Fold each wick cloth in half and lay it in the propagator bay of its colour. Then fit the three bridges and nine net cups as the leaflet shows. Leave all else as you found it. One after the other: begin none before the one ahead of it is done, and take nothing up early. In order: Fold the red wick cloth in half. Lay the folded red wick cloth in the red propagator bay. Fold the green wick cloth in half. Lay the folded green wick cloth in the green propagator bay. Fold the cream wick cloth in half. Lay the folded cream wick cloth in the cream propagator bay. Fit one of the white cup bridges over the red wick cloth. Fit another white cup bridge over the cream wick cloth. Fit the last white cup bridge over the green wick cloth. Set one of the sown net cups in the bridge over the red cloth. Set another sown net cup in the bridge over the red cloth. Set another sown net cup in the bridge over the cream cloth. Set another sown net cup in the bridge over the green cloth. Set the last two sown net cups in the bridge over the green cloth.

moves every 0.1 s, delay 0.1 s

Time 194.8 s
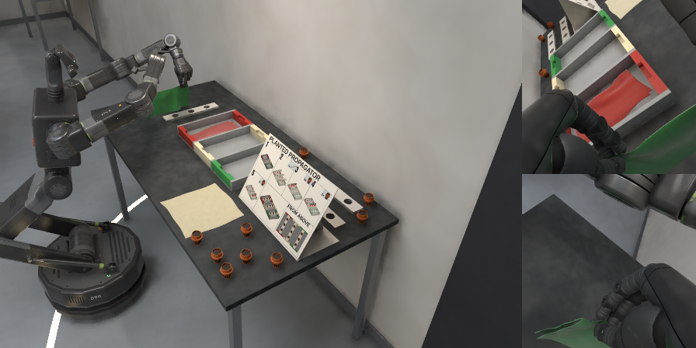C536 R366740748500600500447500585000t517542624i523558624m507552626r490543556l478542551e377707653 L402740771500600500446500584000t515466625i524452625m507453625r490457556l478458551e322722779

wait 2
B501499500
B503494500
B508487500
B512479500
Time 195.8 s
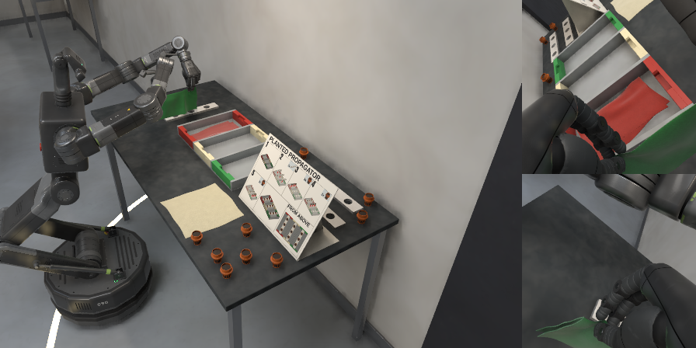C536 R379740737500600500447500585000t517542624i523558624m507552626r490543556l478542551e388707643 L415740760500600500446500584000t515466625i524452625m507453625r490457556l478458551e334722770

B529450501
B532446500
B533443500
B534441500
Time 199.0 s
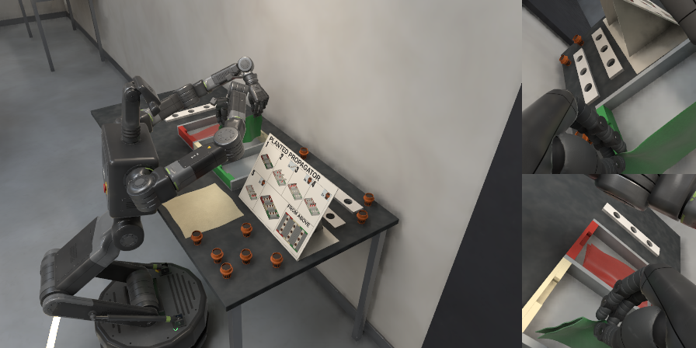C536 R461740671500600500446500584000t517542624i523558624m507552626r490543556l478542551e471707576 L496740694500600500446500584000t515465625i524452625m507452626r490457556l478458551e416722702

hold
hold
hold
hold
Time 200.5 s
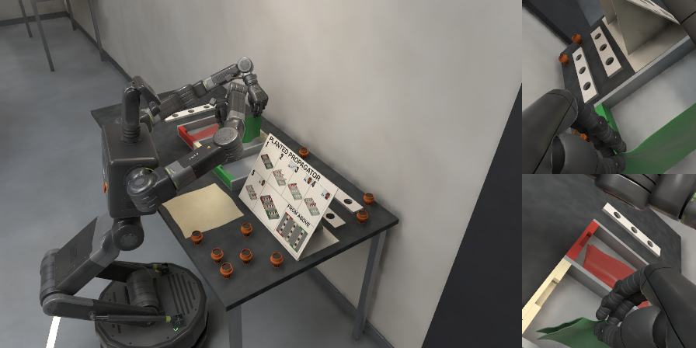C536 R459742672500600500446500584000t517542624i523558624m507552626r490543556l478542551e471707577 L495742695500600500446500584000t515465625i524452625m507452626r490457556l478458551e416723703

R495508505 L496508504
R497510502499501500500 L497510501
R498511500499501499500 L499511499501500501500
R500512498499500498500 L500511498
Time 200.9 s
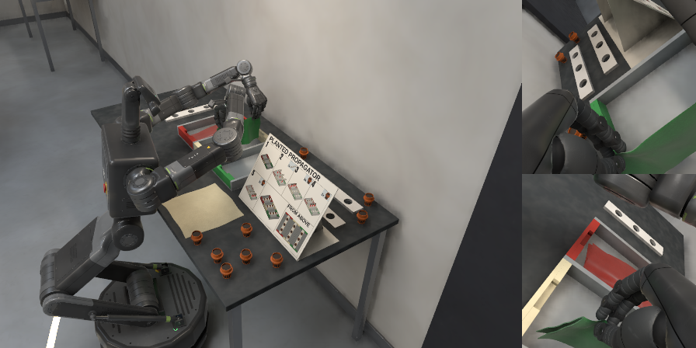C536 R458746674500600499447501585000t517542624i523558624m507552626r490543556l478542551e470709579 L494746697500600500446500584000t515465625i524452625m507452626r490457556l478458551e414725704

R500512497 L501512496
R501512495499500499500 L501512495501500500500
R502511494499500499500 L502511495
R503509493498500498500 L503509493502500501500
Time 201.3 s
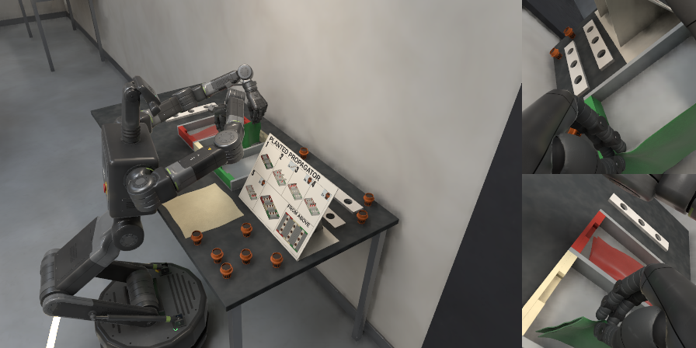C536 R459751673502600498447503584000t517542624i523558624m507552626r490543556l478542551e471711579 L494751696499600501446498584000t515465625i524452625m507452626r490457556l478458551e414728704

R503508492498500498500 L504509491
R503507491498500498500e502499495 L504507490502500501500
R504508490498500498500 L505507490
R505507490498500497500 L505506489502500501500
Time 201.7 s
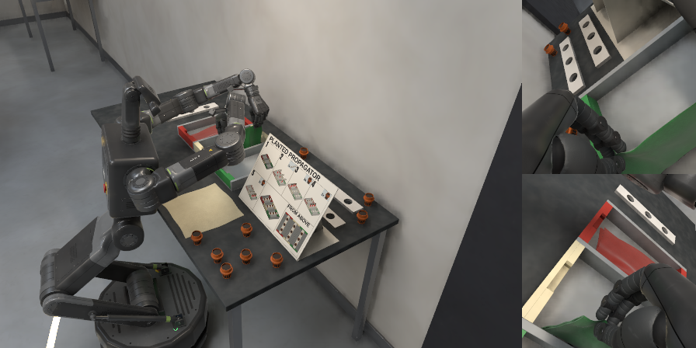C536 R460755671505600495447507584000t517542624i523558624m507552626r490543556l478542551e472712577 L496755693498600504446496584000t515465625i524452625m507452626r490457556l478458551e415729703

R505507490498500498500 L505507489
R505507490498501498500 L505507489502500501500
R505507489498501498500 L505507490
R505507489498500497500 L506506489501500501500
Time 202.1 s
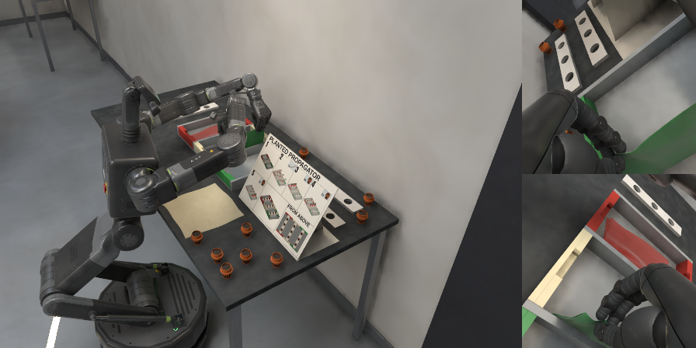C536 R463758667508599492447511584000t517542624i523558624m507552626r490543556l478542551e474712575 L498758690496600506446493584000t515465625i524452625m507452626r490457556l478458551e417731702

R505507489498500498500 L506507489501500501500
R504507490498500498500 L505507489502500501500
R505507490498500498500 L505507489
R505506490498500497500 L505506489502500500500
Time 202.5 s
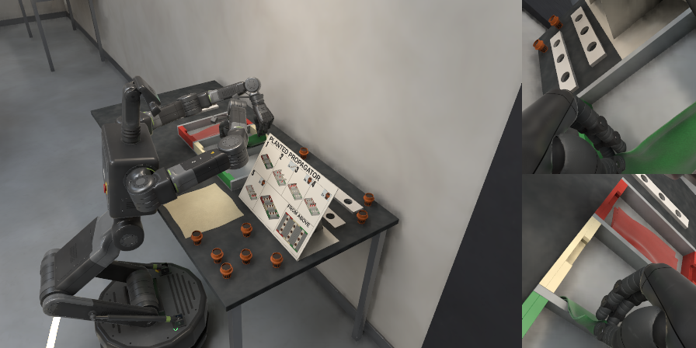C536 R465761663511599490448515584000t517542624i523558624m507552626r490543556l478542551e475712572 L501761686495600507446491584000t515465625i524452625m507452626r490457556l478458551e419732700

R505506489498500498500 L505506489502500501500
R505506489498500498500 L505506489
R505507489498500498500e502498496 L506506489502500501500e507498493
R505507490498500497500 L506507489
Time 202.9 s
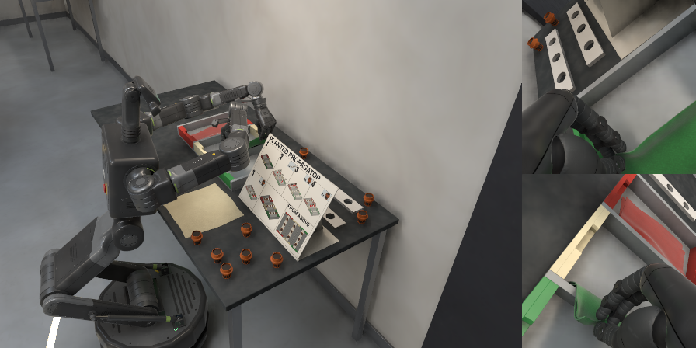C536 R468764659514598487448518584000t517542624i523558624m507552626r490543556l478542551e476713570 L503764682494599509447489584000t515465625i524452625m507452626r490457556l478458551e422733698

R505506490498500497500 L506506489502500500500
R505507489498500498500 L505506489501500501500
R505506489498500498500 L505506489502500501500
R505506489498500498500 L506506489
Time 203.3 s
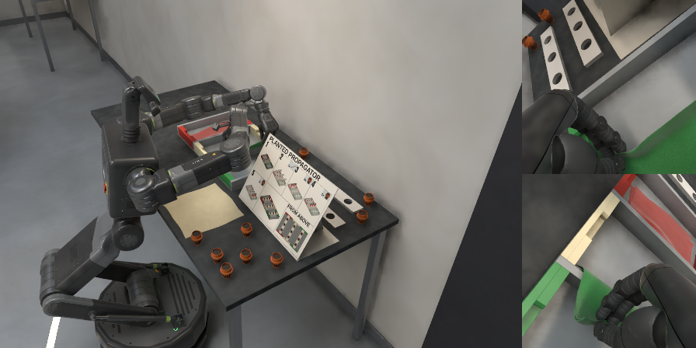C536 R470767656517597484449523583000t517542624i523558624m507552626r490543556l478542551e477712568 L506767678492599511447486584000t515465625i524452625m507452626r490457556l478458551e424733695

R504506490497500498500 L506506489502500501500
R505507490497501498500 L505506489
R505507489498501498500 L505506489502500501500
R505506489498500498500 L505506489
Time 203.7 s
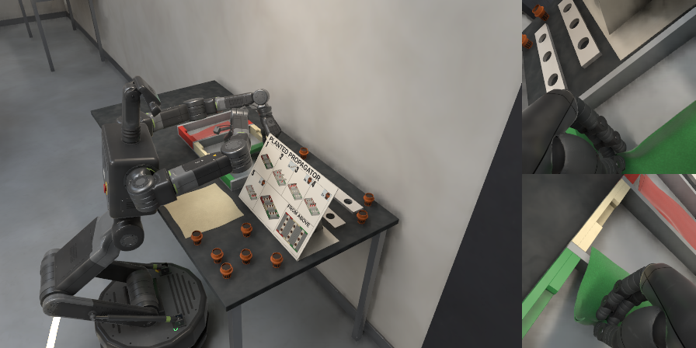C536 R472770652520596480450527582000t517542624i523558624m507552626r490543556l478542551e478712566 L508770674491599513447484583000t515465625i524451625m507452626r490457556l478458551e427733692

R505506489498500498500 L506506488
R505506489498500498500 L506506489501500501500
R505506489499500498500 L505506489502500501500
R506506489499500498500 L505506489
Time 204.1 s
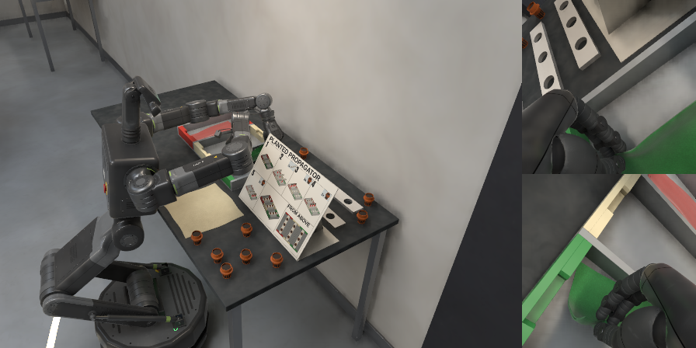C536 R475773648522595478451530582000t517542624i523558624m507552626r490543556l478542551e479713564 L511773670490598515447482583000t515465625i524451625m507452626r490457556l478458551e429734689

R505506489499500498500 L505506489
R505506490498500498500e501499496 L505506490501500500500
R504505491e501499496 L505505490
R503504493499500499500 L504504491501500500500
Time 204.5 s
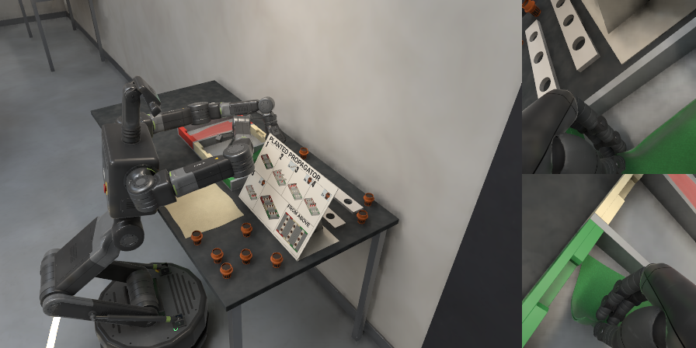C536 R477776644525594476452533581000t517542624i523558624m507552626r490543556l478542551e480713561 L513776667489598517447480583000t515465625i524451625m507452626r490457556l478458551e432735686

R502503494 L502503494501500501500
R501501496
L500499498
hold
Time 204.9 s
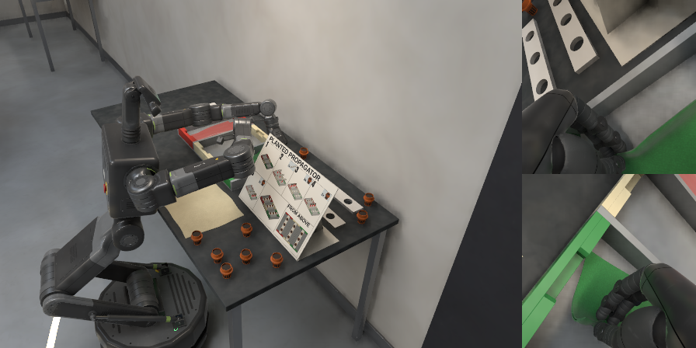C536 R478777642525594476452534581000t517542624i523558624m507552626r490543556l478542551e481713559 L514777665488598517447479582000t515465625i524451625m507452626r490457556l478458551e433735683

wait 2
R500500499 L500498499500500499500
R501501498 L501499498499500499500
R502502498 L502499498497500498500
R503502497 L502500497497500498500
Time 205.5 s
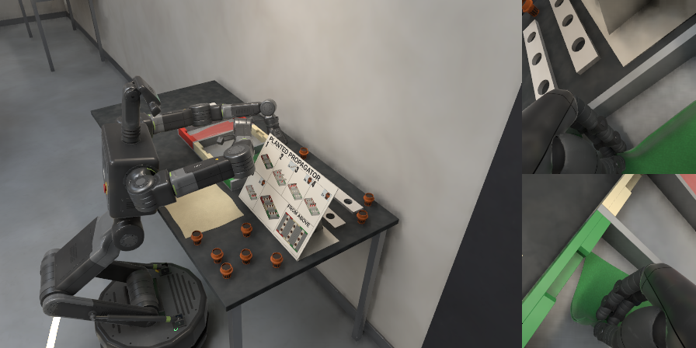C536 R479778642525594476452534581000t517542624i523558624m507552626r490543556l478542551e481713559 L515777665489598516447480583000t515465625i524451625m507452626r490457556l478458551e434735683

R503503497 L503500497496500497500
R503503497 L504500496496500497500
R504503497 L504500496496500497500
R504503497 L503500496496500497500
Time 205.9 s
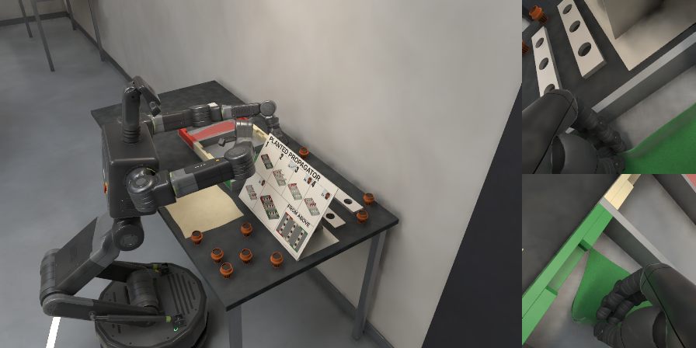C536 R480779642525594476452534581000t517542624i523558624m507552626r490543556l478542551e481714559 L517778663493599511447487584000t515465625i524451625m507452626r490457556l478458551e433736683

R503503497500500499500 L503500496496500497500
R502503497 L503499497496501497500
R502502498 L502499497497501498500
R502501498 L501499497498500499500
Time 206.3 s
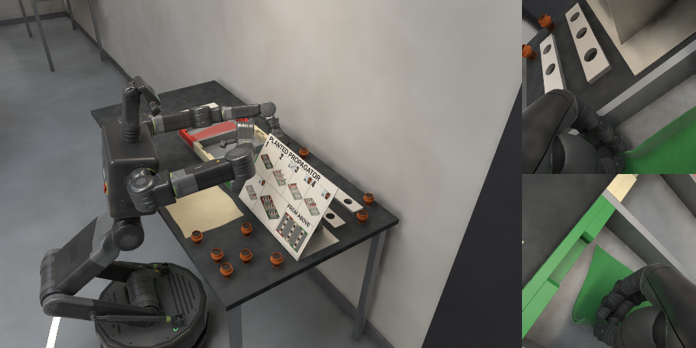C536 R482781641526593476452534581000t517542624i523558624m507552626r490543556l478542551e482715558 L518778662497600506447493584000t515465625i524451625m507452626r490457556l478458551e433738683

hold
hold
R499499499
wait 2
Rt499509497i500499500m499494497r500500501 Lt501487496i498505498m499504497r500500501l500500501
R499499499t498501498i500501500m499501498r500500503l500500502 Lt500494498i499498500m499497499r500501504l501501503
Rt498492500i501503501m499508499r500498508l501497505 Lt500501499i501490501m500489500r500502508l501502507
Rt497489500i501504501m500510499r500499506l501497508 Lt500504499i500488500m500486500r500501506l501502504
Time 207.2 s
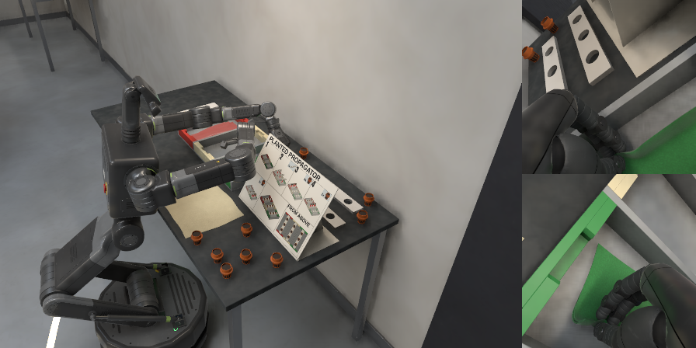C536 R482781641526593476452534581000t518542624i523559624m507552626r490542557l478542551e482716558 L519778662497600504447495584000t515465625i524450625m507451625r490458557l478459552e433738682

Rt498488501m500510500l501498506 Lt500506500i499487499m499487500
Rt499494500m500505500r500500502 Li499493500m499494500r500500502l500500502
Rt500498500r500500502 Lt500502500r500500502
Rl500500501 Li500501500r500500502
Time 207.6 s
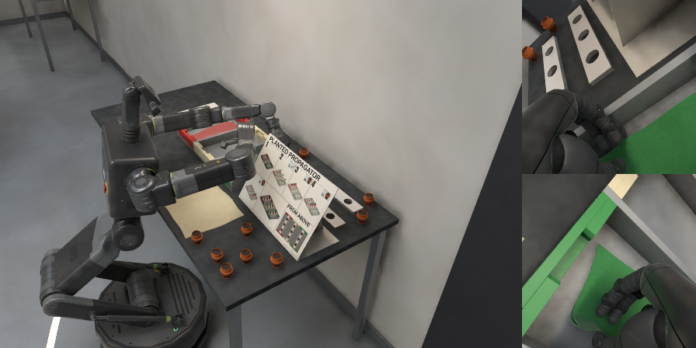C536 R482781641526593476452534581016t515531624i524562625m506563625r490541563l479539559e482716558 L519778662497600504447495584016t515469624i523437625m506437625r490459563l479461556e433738682

Rr500500502 Li500501500l500500502
Rr500499501 Lr500501501
Rr500499501
Lr500501501
Ll501500500
Rt500497500i500504500m500503500 Lt500504500i500496500m500497500
R499497499t500491500i500509500m500509500 L499497499t500509500i500491500m500491500
R499494498t500486500i500514500m500514500 L500495499t500514500i500486500m500486500
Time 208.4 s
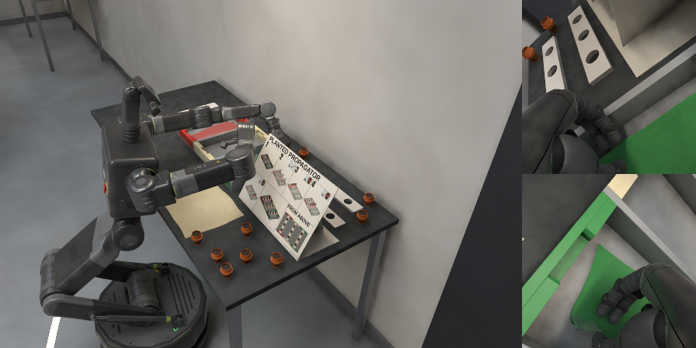C536 R482781641526593476452534581017t515531624i524563625m506563625r490540566l479539560e482716558 L519778662497600504447495584018t515470624i523437625m506437625r490460566l479461559e433738682

R500491498t500486500i500513500m500514500 L500492498t500513500i500487500m500484500
R500490497 L500491497t500509500m500484501
R500489497 L500490496m500485501
R500488496 L499490497m500492500
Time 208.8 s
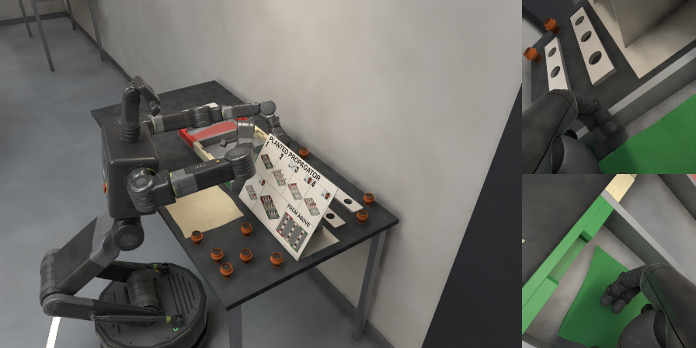C536 R482779641526593476452534581047t515516624i524578625m506579625r490540566l479539560e482715557 L519776662497600504446495584046t515484624i524422625m506423625r490460566l479461559e434737682

R500487497 L499489497
R500487497e499493499 L499488498m501500500
R499487497e499493499 L498488500m500504500
R498487497e499493499 L496489501m500505500
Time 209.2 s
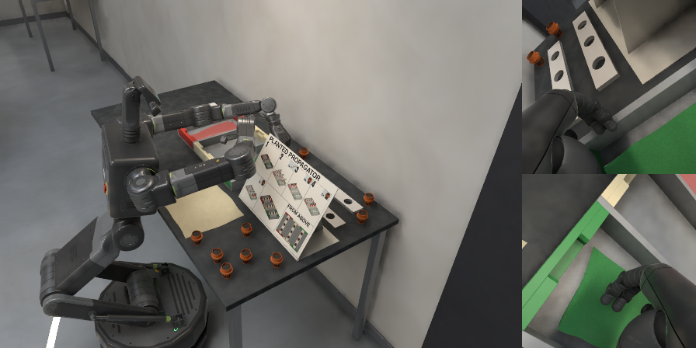C536 R482774640526594476452534581050t515514624i524579625m506580625r490540566l479539560e482712556 L519773661497600504447495584052t515486624i524421625m506415625r490460566l479461559e434735682

R496487498501500502500e500497498 L493489504
R495487499502500503500e500497496 L491489506500500499500
R493487499504500504500 L488488508499500499500
R491487499505500505500 L486489509
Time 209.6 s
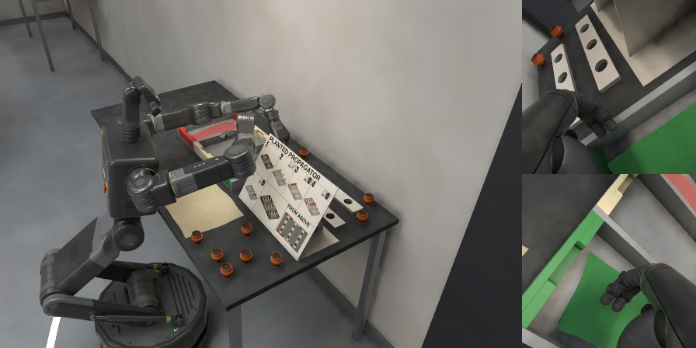C536 R481770639524594477452532581050t515514624i524579625m506580625r490540566l479539560e481710555 L517768663498600505447495584050t515486624i524421625m506420625r490460566l479461559e433734684

R490488499505500505500 L484489511499500500500e488498516
R490488500505500506500 L483489512
R489488500505500506500 L482489513499500499500
R489488500505500506500 L482489513
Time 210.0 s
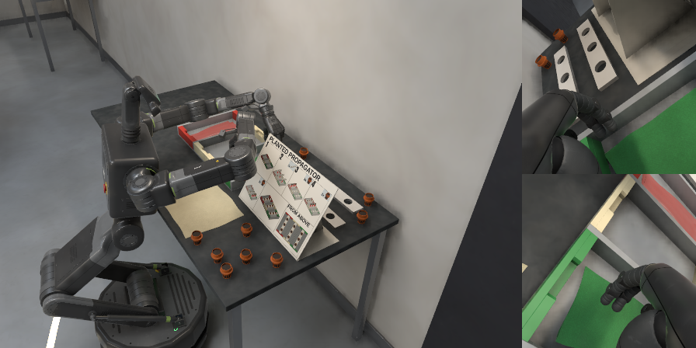C536 R478765639517597483450523583050t515514624i524579625m506580625r490540566l479539560e482710552 L512765667498600503447496584050t515486624i524421625m506420625r490460566l479461559e428733691

R489488500506500505500 L482489513499500500500
R489488500506499505500 L483488513499500500500
R490488499505499506500 L483489513
R490488499505500506500 L483489513499500499500
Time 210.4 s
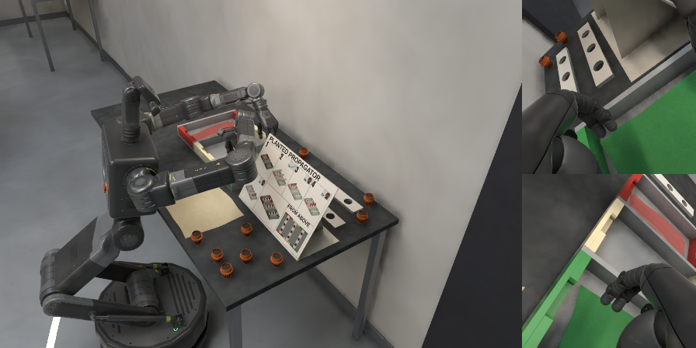C536 R473761640510599491448513584050t515514624i524579625m506580625r490540566l479539560e483711548 L505761673499600502447498584050t515486624i524421625m506420625r490460566l479461559e422734698

R490489500505500506500 L483490511
R490489500505500505500 L485490510499500500500
R492491499504500504500 L487492509499500500500
R495493499503500503500 L490493507
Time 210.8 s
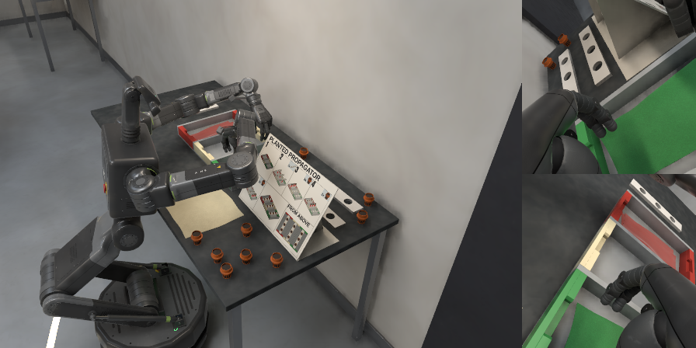C536 R469757641502600497447504585050t515514624i524579625m506580625r490540566l479539560e484713546 L499757678500600501446500584050t515486624i524421625m506420625r490460566l479461559e416734702

R497497499
hold
hold
hold
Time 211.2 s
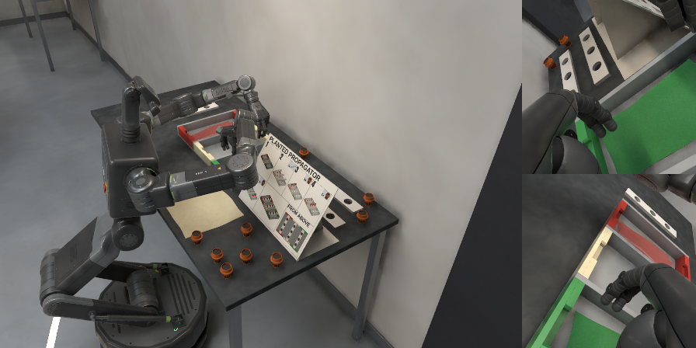C536 R468755641500600500447500585050t515514624i524579625m506580625r490540566l479539560e484714545 L496756680500600500446500584050t515486624i524421625m506420625r490460566l479461559e414734704

L499498499
B497498500
B489491500
B478482500
B467473500
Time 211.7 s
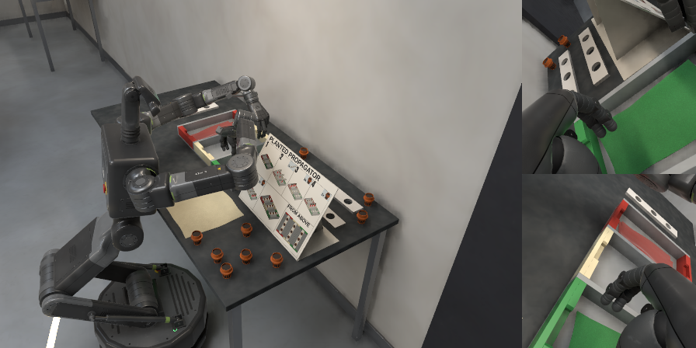C536 R467756640499600499447500585050t515514624i524579625m506580625r490540566l479539560e483714543 L496756679500600500446500584050t515486624i524421625m506420625r490460566l479461559e413734702

B459467501
B455464501
B455464501
B459467500
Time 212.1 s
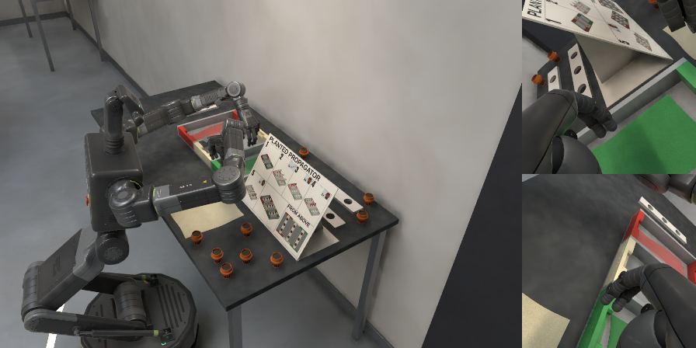C536 R455755620500600500447500585050t515514624i524579625m506580625r490540566l479539560e472714524 L484755659501600500446500584050t515486624i524421625m506420625r490460566l479461559e401733684

B465472500
B475480500
B486489501
hold
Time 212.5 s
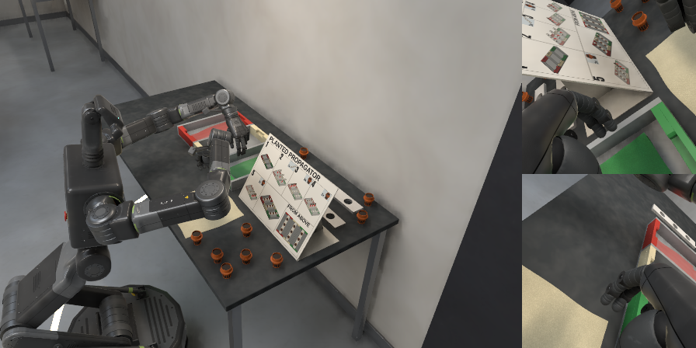C536 R445755603500600500447500585050t515514624i524579625m506580625r490540566l479539560e462714508 L474755642500600500446500584050t515486624i524421625m506420625r490460566l479461559e392734666

hold
hold
hold
hold
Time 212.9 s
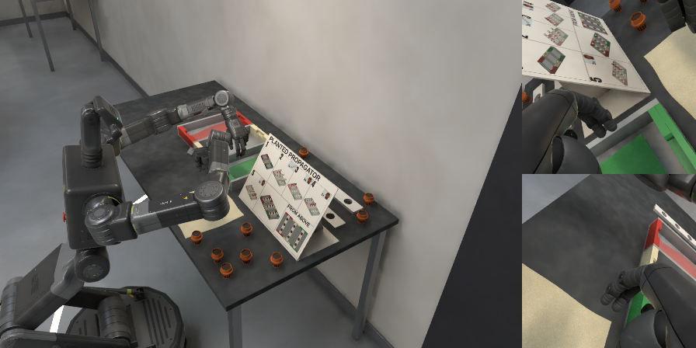C536 R445756604499600499447500585050t515514624i524579625m506580625r490540566l479539560e462714507 L474756643500600500446500584050t515486624i524421625m506420625r490460566l479461559e391734665

hold
hold
hold
hold
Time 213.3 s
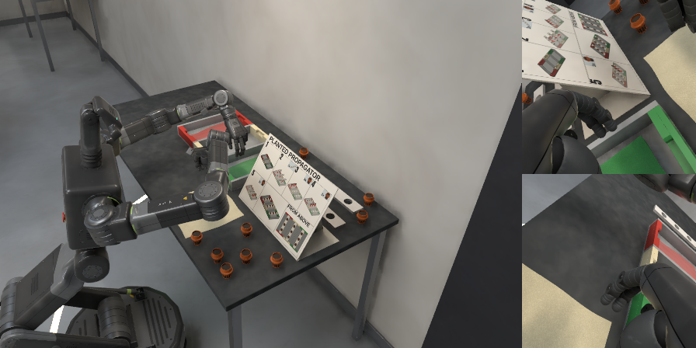C536 R445755603500600500447500585050t515514624i524579625m506580625r490540566l479539560e462714507 L473755642500600500446500584050t515486624i524421625m506420625r490460566l479461559e391734666

hold
hold
R502500495t500495500i500506500m500505500 L497500497t500506500i500494500m500495500
R505502492t500489500i500511500m500510500 L494501495t500512500i500488500m500489500
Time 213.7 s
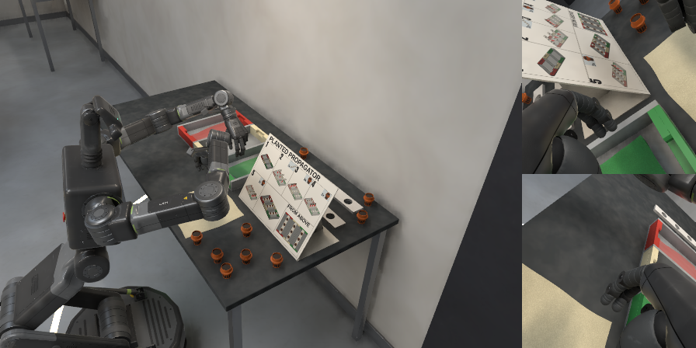C536 R445755603500600500447500585050t515514624i524579625m506580625r490540566l479539560e462714507 L473755642500600500446500584050t515486624i524421625m506420625r490460566l479461559e391734666

R509504487t500484500i500516500m500515500 L491503493t500516500i500483500m500484500
R512505484t500482500i500517500m500517500 L489503491t500518500i500482500m500482500
R514506481t500483499i500517499m500517501 L487504489t500516499i500485499m500483500
R514507480m500512500 L486504488i500491498m500489500
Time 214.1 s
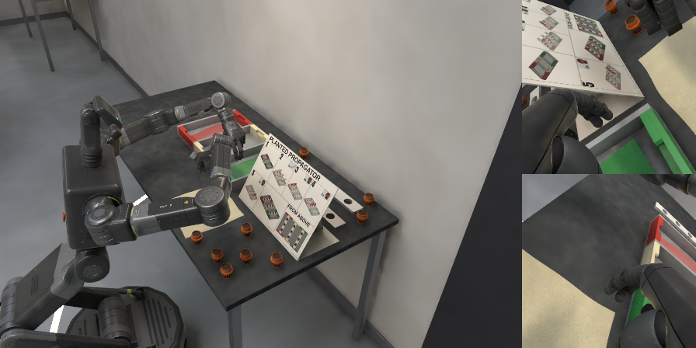C536 R449757598500600500447500585087t515496625i524598626m506597625r490540566l479539560e462716503 L470757639500600500446500584089t515505625i524400626m506402625r490460566l479461559e388735667

R514508480 L486505488t500505499
R515508480e501505483 L485505489
R515507480 L485505489
R515507480 L485506489
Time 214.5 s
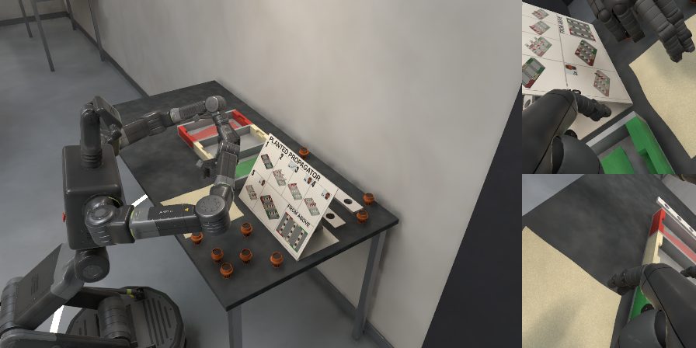C536 R455761590500600500446500584096t515488623i524606624m506606625r490540566l479539560e463719496 L464759635500600500446500584096t515512623i523398626m506394625r490460566l479461559e384738670

R514507481 L486505488
R514508482 L486506488
R514508484 L486507488
R513508486500500499500 L487507488500501501500
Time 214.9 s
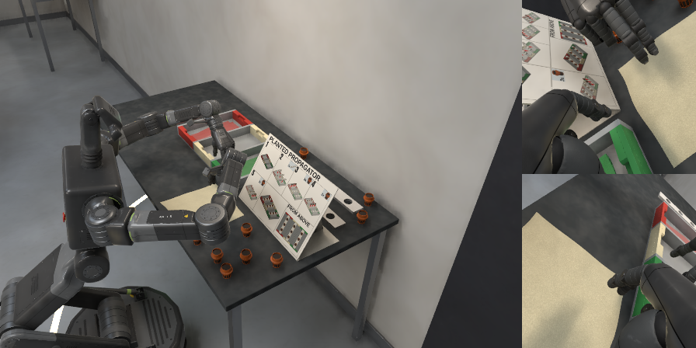C536 R461764583500600500447500585096t515488623i524606624m506606625r490540566l479539560e463721490 L459762631500600500446500584096t515512623i523399626m506394625r490460566l479461559e379741672

R512508490 L487509488501501501500
R511508493499500499500 L487510487
R510509495 L487511487501500501500
R509509497498500499500 L487511488501500501500e493502503
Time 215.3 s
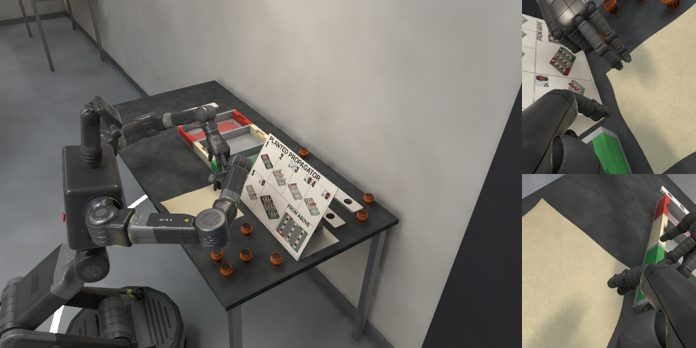C536 R466768580501600499447501585096t515488623i524606624m506606625r490540566l479539560e463724487 L454766626500600501447499585096t515512623i523399626m506394625r490460566l479461559e376743673

R509509497e500501503 L487511487501500501500
R509509498499500499500 L488511487
R509509498499500499500 L489512488501500501500
R507510499 L490513489
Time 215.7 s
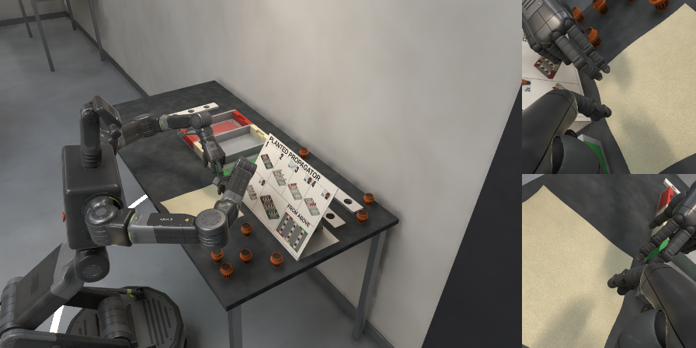C536 R470772579501600498447503585096t515488623i524606624m506606625r490540566l479539560e463725487 L449771622499600503447497585096t515512623i523399626m506394625r490460566l479461559e373744674

R505509500499500499500 L493511491501500500500
R502510500 L495510493501500500500
R500510500 L498510495
R499510501 L500510496
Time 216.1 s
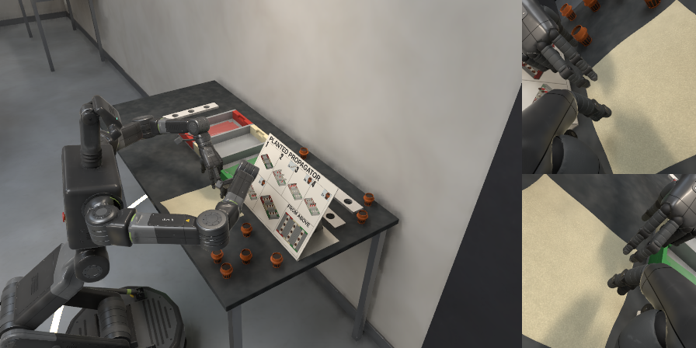C536 R472776579502600496447504584096t515488623i524606624m506606625r490540566l479539560e463727489 L447776619498600504447495584096t515512623i523399626m506394625r490460566l479461559e372746674

R498509502 L501510497
R498509502 L500509497
R498507501 L500507497
R498505500 L500505498
